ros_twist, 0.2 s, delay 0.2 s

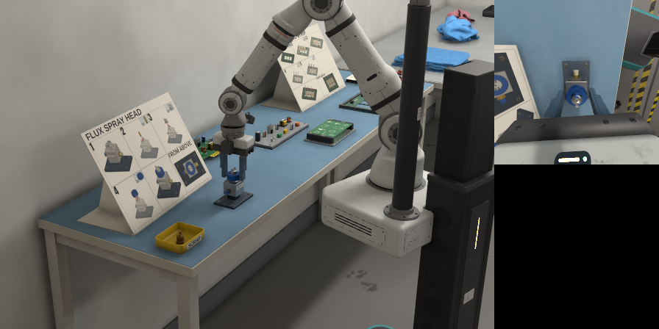R 417 290 83, 0 0 -100, -93 -36 0, 47. Camera -1068 1532 918, 70 -61 -38, -66 -75 0

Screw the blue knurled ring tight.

twist: {linear: {x: 0.001, y: 0.000, z: -0.002}, angular: {x: 0.00, y: 0.00, z: 1.51}}
gripper: {position: 0.007}
